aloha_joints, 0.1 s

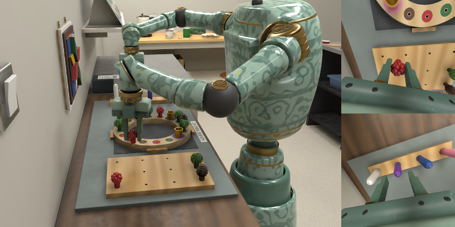R joints 105 61 -106 94 -116 95 99, 502 -374 137, 0 0 -100, -100 8 0, 48. L joints 74 36 -67 90 112 -121 -17, 532 209 111, 0 0 -100, -95 30 0, 31. Torso joints 308. Base. Camera 564 1165 557, -14 -92 -36, -99 16 0
[1.295, 0.634, -1.161, 1.569, 1.962, -2.118, -0.305, 0.28, 1.831, 1.065, -1.859, 1.644, -2.026, 1.651, 1.724, 0.44, 0.308, 0.000, 0.000, 0.000]

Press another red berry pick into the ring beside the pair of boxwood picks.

[1.352, 0.490, -1.212, 1.487, 1.966, -2.121, -0.150, 0.00, 1.831, 1.066, -1.858, 1.645, -2.025, 1.651, 1.724, 0.44, 0.307, 0.000, 0.000, 0.000]
